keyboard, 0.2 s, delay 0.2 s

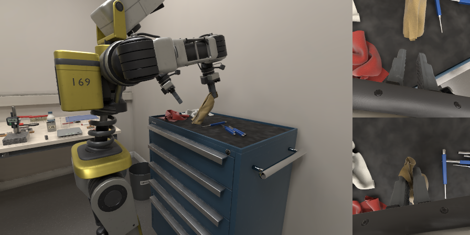R 208 63 938, 29 95 14, 42 1 -91, 8. L 21 95 914, 60 80 -1, -2 0 -100, 18. Base. Camera 614, 0 20 98, 100 0 0

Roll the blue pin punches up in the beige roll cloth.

R> r12 s3 i1 q8 l1 x2 L> d12 r11 w1 e1 l5
